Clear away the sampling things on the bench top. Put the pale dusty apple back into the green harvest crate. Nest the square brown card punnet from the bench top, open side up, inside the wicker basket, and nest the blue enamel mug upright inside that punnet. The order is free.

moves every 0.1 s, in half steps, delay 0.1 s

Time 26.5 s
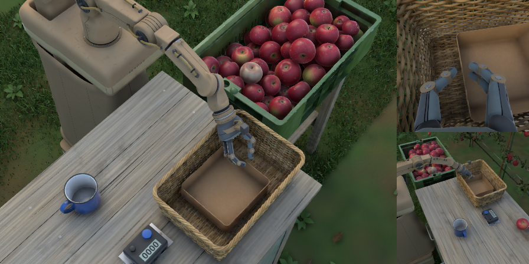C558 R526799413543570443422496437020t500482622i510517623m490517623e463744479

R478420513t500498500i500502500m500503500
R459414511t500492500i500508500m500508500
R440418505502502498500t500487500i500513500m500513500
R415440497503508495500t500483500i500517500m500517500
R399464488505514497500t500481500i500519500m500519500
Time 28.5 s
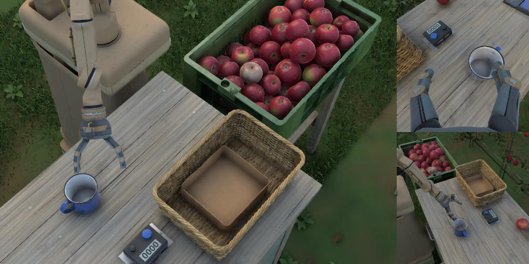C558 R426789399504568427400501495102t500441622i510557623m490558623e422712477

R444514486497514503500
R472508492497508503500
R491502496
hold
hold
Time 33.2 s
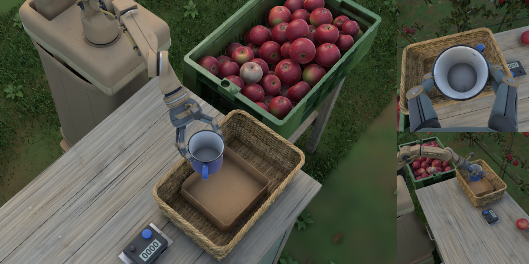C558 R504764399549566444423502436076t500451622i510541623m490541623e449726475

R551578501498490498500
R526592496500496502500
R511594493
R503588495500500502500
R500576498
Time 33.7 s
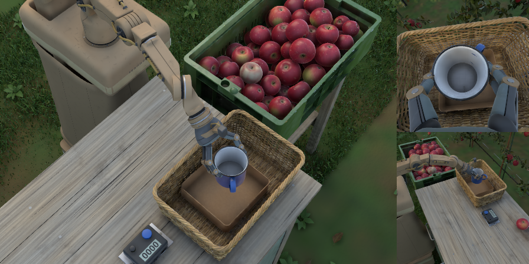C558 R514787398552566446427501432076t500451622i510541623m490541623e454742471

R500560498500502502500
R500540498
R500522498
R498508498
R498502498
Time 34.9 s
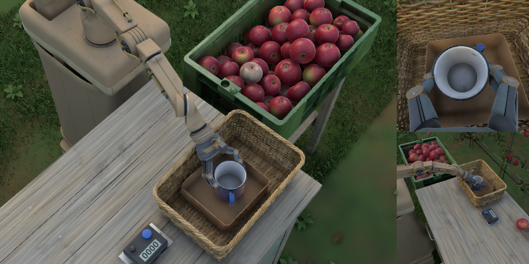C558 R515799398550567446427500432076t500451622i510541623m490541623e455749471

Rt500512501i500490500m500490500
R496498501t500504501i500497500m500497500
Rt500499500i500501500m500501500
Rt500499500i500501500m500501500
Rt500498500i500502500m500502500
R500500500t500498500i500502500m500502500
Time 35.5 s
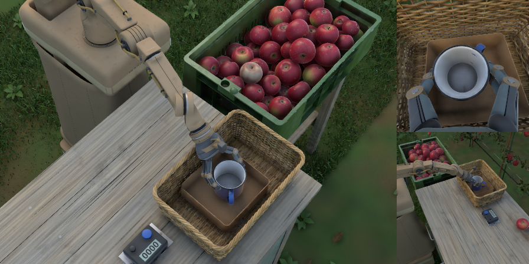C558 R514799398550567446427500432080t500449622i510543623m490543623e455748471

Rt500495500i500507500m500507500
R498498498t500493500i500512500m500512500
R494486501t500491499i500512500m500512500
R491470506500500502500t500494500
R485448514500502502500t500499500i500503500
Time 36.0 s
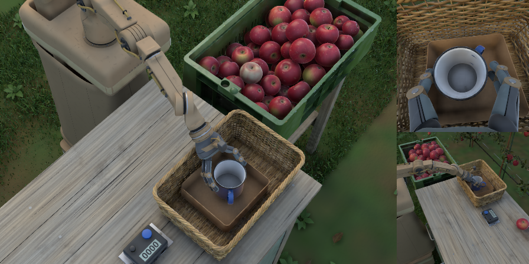C558 R514797399550567446427500432100t500440622i510555623m490555623e455744471

R474434522502504502500t500503501m500501500
R460438532503506503500t500498501i500505500m500505500
R450446540503508505500t500496500i500506500m500506500
R443454548505508505500
R438460553507508505500
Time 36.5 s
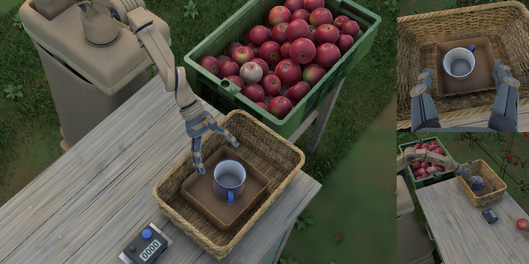C558 R504781408545570444423499436106t500437622i510562623m490562623e448719480

R434462554507510505500
R436464553507510505500
R448474542505506503500
R463484529504504501500
R480494513
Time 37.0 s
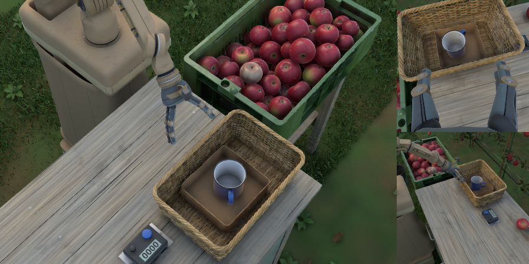C558 R488772422540573444419500442106t500436622i510563623m490563623e438705492

R494500501502502502500
hold
hold
hold
hold
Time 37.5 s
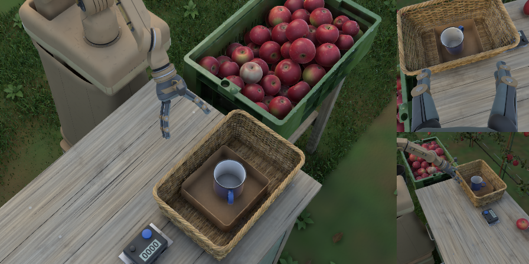C558 R487772423539574445418500443106t500436622i510563623m490563623e438705493

hold
hold
hold
hold
hold
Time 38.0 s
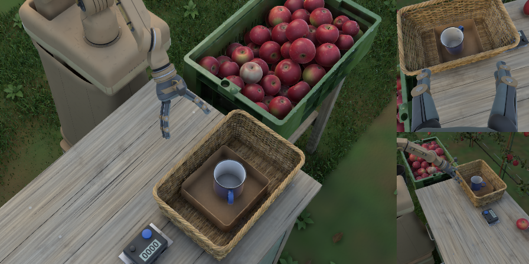C558 R487772423539574445418500443106t500436622i510563623m490563623e438705493

hold
hold
hold
hold
hold
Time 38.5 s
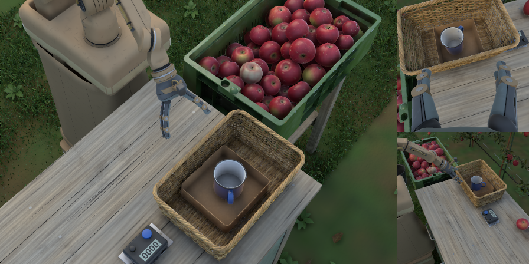C558 R487772423539574445418500443106t500436622i510563623m490563623e438705493

done
